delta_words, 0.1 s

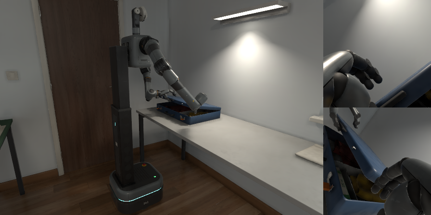R 269 401 1442, 3 90 43, 8 -43 90, 39, tips 17 19 123, 26 75 125, 6 75 124, -15 75 121. L 104 372 1763, 69 68 26, -63 73 -25, 51, tips 17 -13 124, 27 -80 125, 6 -81 124, -16 -80 121. Base. Camera 561, 0 26 97, 100 0 0

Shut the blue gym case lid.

R right 0 open 1t500500500i500500500m500500500r500500500 L left 4 down 22 near 1 tipaway 1 cw 1 tipright 1 close 3t500498500i500500500m500500500r500500500 B500500500
